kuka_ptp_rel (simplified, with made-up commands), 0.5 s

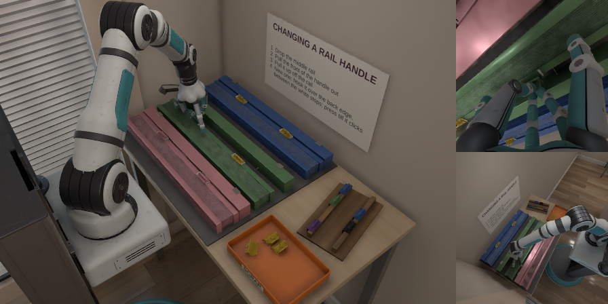R joints -41 44 90 -5 42 44, 536 388 29, 10 0 -100, 100 1 10, 2, tips 0 -1 143, 89 -29 145, 5 13 149, -6 11 151, -89 -29 145. Torso joints 750. Base. Camera -37 -654 942, 41 60 -68, 81 -58 -3

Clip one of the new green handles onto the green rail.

PTP_REL {A1 -0.16, A2 1.48, A3 0.13, A4 -0.17, A5 -1.56, A6 0.38}
GRIP(0.0)
SET_thumb({thumb_x 0.0, thumb_y 0.6, thumb_z -1.5})
SET_middle({middle_x 0.3, middle_y 0.3, middle_z -0.3})
SET_ring({ring_x -2.6, ring_y 1.0, ring_z 1.7})
